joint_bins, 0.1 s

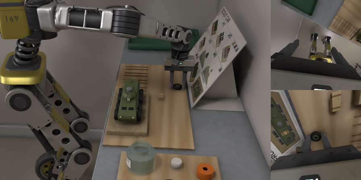R joints 94 33 -116 73 -80 68 141, 537 -219 23, 1 0 -100, -97 22 -1, 34. L joints 140 44 -100 115 -47 98 -109, 306 152 342, 0 0 -100, 0 -100 0, 110. Torso joints 372. Base. Camera 178 -1336 662, 15 86 -50, 99 -16 1

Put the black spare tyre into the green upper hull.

132 129 129 131 129 131 129 68 128 128 128 128 128 128 128 255 128 128 128 128
